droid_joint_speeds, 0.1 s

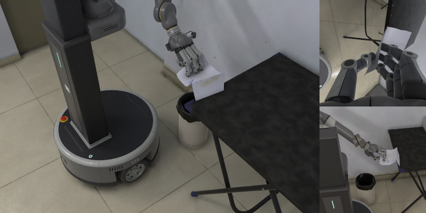R joints -25 76 -61 143 143 32 -72, 294 -381 741, 1 -70 -71, 1 -71 70, 0, tips 0 -3 173, 30 26 177, 0 21 177, -30 4 176. Torso joints 676. Camera -508 -1282 1720, 40 58 -71, 81 -59 -2

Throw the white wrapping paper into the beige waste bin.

[-0.23, -0.36, 0.10, -0.02, -0.05, -0.46, 0.31, 1.00, 0.000, 0.000, 0.000, 0.000, 0.000, 0.000, 0.000, 0.000, 0.000, 0.000, 0.000, 0.000, -0.005]
